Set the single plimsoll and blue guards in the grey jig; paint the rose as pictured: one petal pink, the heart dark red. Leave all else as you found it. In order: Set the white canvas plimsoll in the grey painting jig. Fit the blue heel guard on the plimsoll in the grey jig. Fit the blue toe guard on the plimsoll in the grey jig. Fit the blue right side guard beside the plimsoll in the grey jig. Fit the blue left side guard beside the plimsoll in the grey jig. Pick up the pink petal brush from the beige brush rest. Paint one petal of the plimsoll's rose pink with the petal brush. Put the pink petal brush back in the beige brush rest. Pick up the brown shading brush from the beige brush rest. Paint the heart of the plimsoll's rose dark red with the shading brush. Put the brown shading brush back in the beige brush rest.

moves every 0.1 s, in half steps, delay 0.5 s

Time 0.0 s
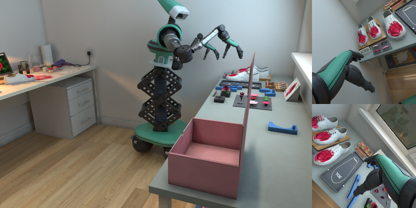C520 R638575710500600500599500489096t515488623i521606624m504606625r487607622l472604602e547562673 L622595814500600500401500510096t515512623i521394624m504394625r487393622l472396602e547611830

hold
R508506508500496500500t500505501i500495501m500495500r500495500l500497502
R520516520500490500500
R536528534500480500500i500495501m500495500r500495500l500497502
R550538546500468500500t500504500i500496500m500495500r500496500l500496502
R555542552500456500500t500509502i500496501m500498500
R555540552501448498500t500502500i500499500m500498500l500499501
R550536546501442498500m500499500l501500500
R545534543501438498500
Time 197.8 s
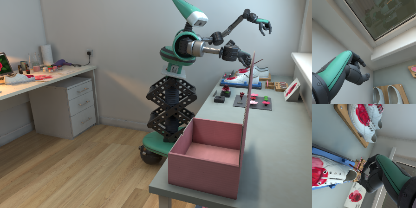C520 R676597720529567432579524557000t519536605i520553609m506545563r490543556l478542551e618560658 L716538757534594496407535511014t515473624i515433625m506457574r490460566l479461560e634552815

R535514476535546501500
R532516480535544499500
R534518480536544495500
R538520481535546493500
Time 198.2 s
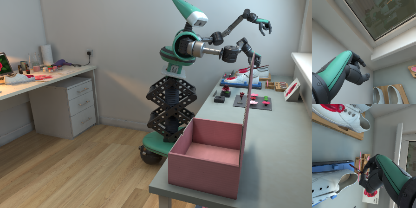C520 R686600715501584445592520533000t518535606i519553608m506545563r490543556l478542551e619562661 L716538757534594496407535511014t515473624i515433625m506457574r490460566l479461560e634552815

R542522482533546492500
R554526485532544490500
R566528484530542487500
R572530484524534488500e509502529
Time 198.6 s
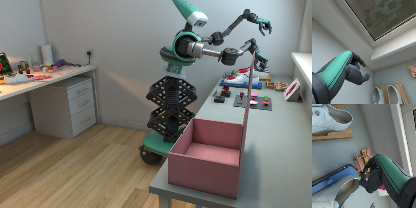C520 R693604711486595471599516506000t518535606i519553608m506545563r490543556l478542551e619566661 L716538757534594496407535511014t515473624i515433625m506457574r490460566l479461560e634552815

R570528485517524490500
R555522488508512494500
R537518491
R519508497
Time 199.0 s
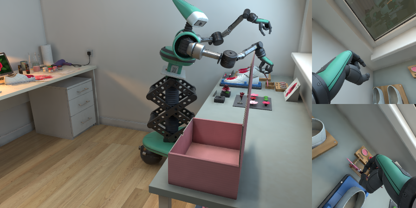C520 R703609709487599500596513476000t518535606i519553608m506545563r490543556l478542551e618571663 L716538757534594496407535511014t515473624i515433625m506457574r490460566l479461560e634552815

R506502500
hold
R498500499501500498500
hold
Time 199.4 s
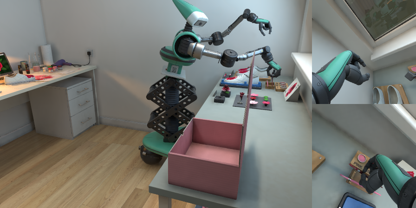C520 R716615706493599512592512463000t518535606i519553608m506545563r490543556l478542551e620570670 L716538757534594496407535511014t515473624i515433625m506457574r490460566l479461560e634552815

hold
R500498500
hold
hold
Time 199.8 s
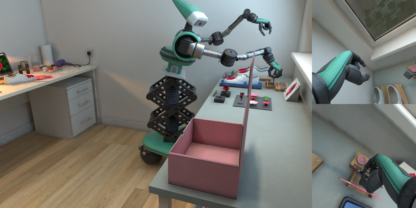C520 R718616706493599512592511463000t518535606i519553608m506545563r490543556l478542551e621570673 L716538757534594496407535511014t515473624i515433625m506457574r490460566l479461560e634552815

R502496501
hold
hold
hold
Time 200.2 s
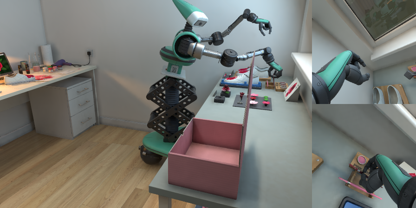C520 R718616706494599512592510463000t518535606i519553608m506545563r490543556l478542551e621570672 L716538757534594496407535511014t515473624i515433625m506457574r490460566l479461560e634552815

R498510499502500499500
R498522499504500499500
R498528499507500498500
R500526500507502498500
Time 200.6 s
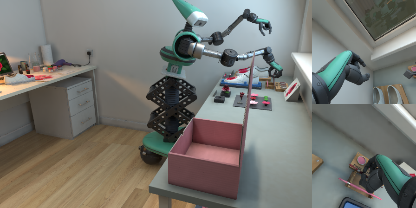C520 R718616706494599512592510463000t518535606i519553608m506545563r490543556l478542551e621570673 L716538757534594496407535511014t515473624i515433625m506457574r490460566l479461560e634552815

R498526499507502498500
R499524498507500498500
R499524498507500498500
R501520498505500497500t499504498i501494496
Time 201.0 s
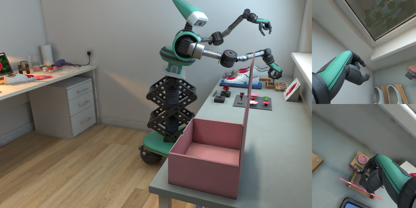C520 R718619706494599514593510464000t518535606i519553608m506545563r490543556l478542551e620571672 L716538757534594496407535511014t515473624i515433625m506457574r490460566l479461560e634552815

R500512500t500501499i500498499
Rt500499500i500501501
Ri500502501
Rt500498500i500503500
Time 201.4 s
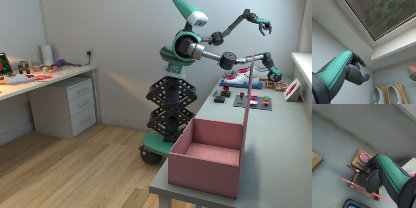C520 R718624706496598519592511463000t518535607i519553608m506545563r490543556l478542551e619575671 L716538757534594496407535511014t515473624i515433625m506457574r490460566l479461560e634552815

Rt500497500i500503500
Rt500494502i499507500m500499502r500499501l500499501
Rt499494502i499507500m500499505r500499502
R499500502502500501500t499497500m500500506r500498506l500499504
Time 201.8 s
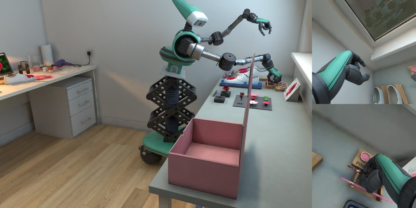C520 R718626706497598521593510464000t518534606i519553608m506545563r490543556l478542551e618576670 L716538757534594496407535511014t515473624i515433625m506457574r490460566l479461560e634552815

Rm500500506r500499504l500499504
Rm500500506r500498507l501499506
R498500499t499499499m500499505
Rr500499504l501499504
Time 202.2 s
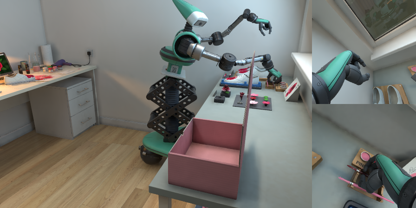C520 R718627706497598521593510464007t518530607i519558608m506545564r490543556l478541551e618577670 L716538757534594496407535511014t515473624i515433625m506457574r490460566l479461560e634552815

Rr500500502l500500502
Rm500500501
hold
R499502498503500505500
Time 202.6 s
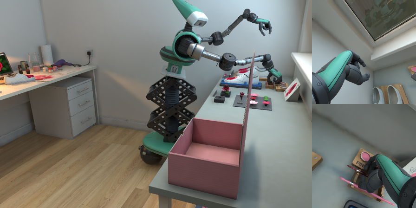C520 R718627706497598522592511464010t518528606i518562608m506544572r490541563l478539556e618576670 L716538757534594496407535511014t515473624i515433625m506457574r490460566l479461560e634552815

R497502497508500508500t499501501i500497500
R497502497507500506500t500504501i500495500
hold
Rt501505500i501495500
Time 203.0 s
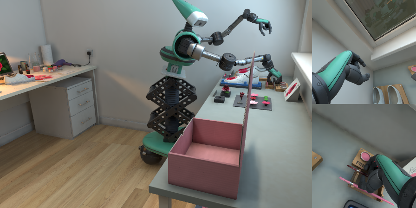C520 R718627706497598522592511464010t518528605i518562608m506544574r490540566l479539559e618576670 L716538757534594496407535511014t515473624i515433625m506457574r490460566l479461560e634552815

Ri501495500
Rt500503500i500495500
Rt500498500i500495500
Rt500500499i500499499
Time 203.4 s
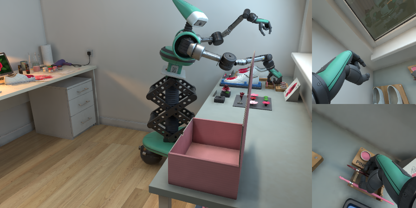C520 R718627706493596525592516464006t517530607i518559608m506544574r490540566l478539559e618576671 L716538757534594496407535511014t515473624i515433625m506457574r490460566l479461560e634552815

Rt501503498i501497497m500500497r500500498l500500498
Rt501506497i501497497r500500497l501500497
Rm500500497
Rt500506498i501496499m500500497r500500497l501501497
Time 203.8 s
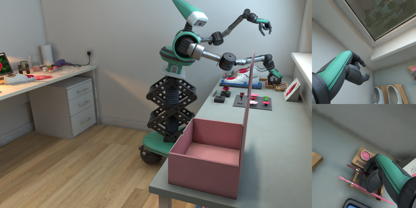C520 R718627706493597525592516464000t518534607i519554608m506544574r490540566l478539559e618576671 L716538757534594496407535511014t515473624i515433625m506457574r490460566l479461560e634552815

Ri501495498m500500497r500500497
Rm500500497l500500498
Rm500500497r500500497l500500498
R500498500
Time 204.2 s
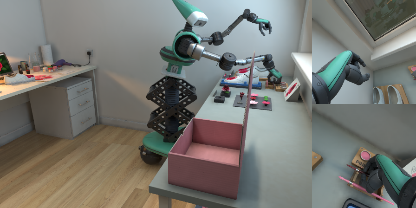C520 R718627706493597525592516464000t518535606i519553607m506544572r490540564l479539557e618576671 L716538757534594496407535511014t515473624i515433625m506457574r490460566l479461560e634552815

R500482500m500500497r500501497l500501498
R499464496498498501500
R501452473488496499500m500500497l500501498
R501452449476494498500t500503499i500497499m500501498r499501499
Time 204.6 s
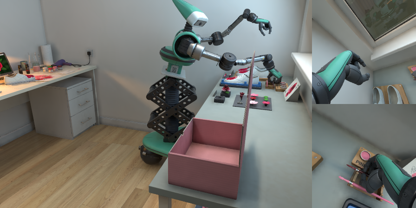C520 R718627706493597525592516464000t518535606i520553607m507544568r490540561l479540554e618576671 L716538757534594496407535511014t515473624i515433625m506457574r490460566l479461560e634552815

R500460436462490496500t500501499i499498499m500501500r499502500l500501500
R500468436450486493500m500500502r499501501l500500501e502472478
R502472447445486490500r500500502l500499502
R503474457445486490500m500500502
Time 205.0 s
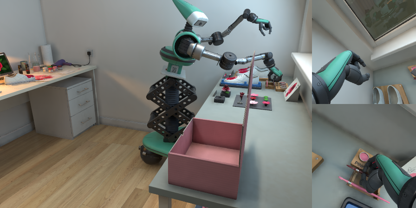C520 R718622705492597524592516465000t518536606i520553608m507544565r491541558l479541552e619575670 L716538757534594496407535511014t515473624i515433625m506457574r490460566l479461560e634552815

R501478465445486488500
R501478465446484484500r500500501l501500501
R499482465449486482500m500500501
R498484460451486483500
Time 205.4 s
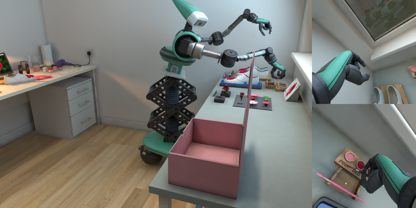C520 R718614690496600493595502469000t518535606i519553608m507544565r490542558l478541552e619570665 L716538757534594496407535511014t515473624i515433625m506457574r490460566l479461560e634552815

R497490456455488484500
R498496452463490484500e486498467
R499506458474492487500
R498510467484496492500
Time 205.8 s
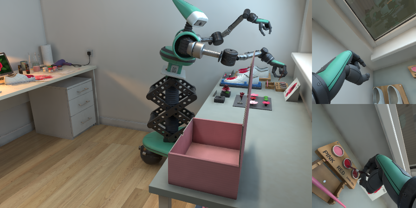C520 R719609681509589456597482483000t518535606i519553608m507544566r490542559l478540554e618568662 L716538757534594496407535511014t515473624i515433625m506457574r490460566l479461560e634552815

R498510483492498498500
hold
R500498500500500500500
hold
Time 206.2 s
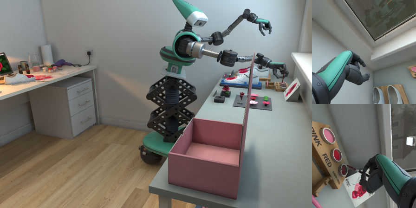C520 R720607671523570433595467499000t518535606i519553608m507544567r490542560l479541554e616568656 L716538757534594496407535511014t515473624i515433625m506457574r490460566l479461560e634552815

R499500502
R498510501
R498520501501500498500
R498524501
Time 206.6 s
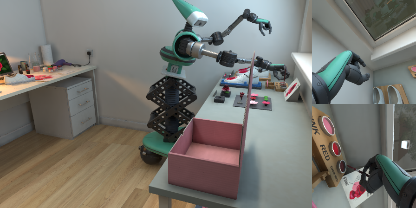C520 R720608667526566429594466502000t518535606i519553608m507544567r490542560l479541554e614568653 L716538757534594496407535511014t515473624i515433625m506457574r490460566l479461560e634552815

R498524501
R500522500
R500518500
R500510500
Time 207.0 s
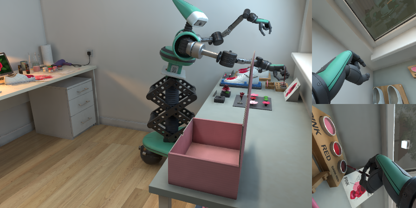C520 R719609667526566429594465502000t518535606i519553608m507544567r490542560l479541554e614569653 L716538757534594496407535511014t515473624i515433625m506457574r490460566l479461560e634552815

R498504499
hold
hold
R500498500
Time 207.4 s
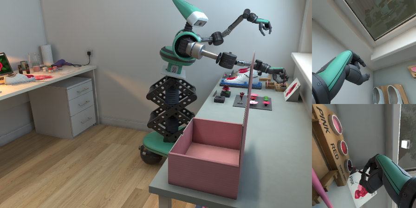C520 R719614668526566430594465502000t518535606i519553608m507544567r490542560l479541554e614571654 L716538757534594496407535511014t515473624i515433625m506457574r490460566l479461560e634552815

hold
hold
hold
R500478500498502499500
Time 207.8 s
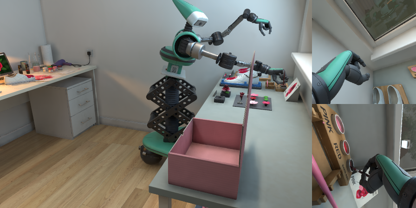C520 R719615668526566430594465502000t518535606i519553608m507544567r490542560l479541554e614572655 L716538757534594496407535511014t515473624i515433625m506457574r490460566l479461560e634552815

R496456501
R480440511500498500500e496472476
R459434522499494504500e489468464
R432436538496486509500t501501500i501497498e479470453
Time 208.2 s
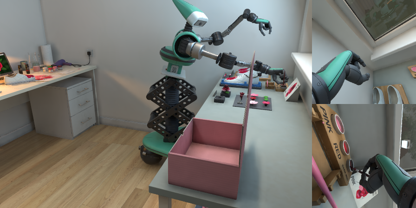C520 R719615668526566430594465502000t518535606i519553608m507544567r490542560l479541554e614572655 L716538757534594496407535511014t515473624i515433625m506457574r490460566l479461560e634552815

R412442553493478513500t501502500e472472449
R401452563489468518500i501496497m500500499r500500499l500500499e470472451
R402460567486460523500t500504499i501496497m500500498r500501498l500501498e469472454
R408470567481452526500i501495497m500500497r500501497e471476461
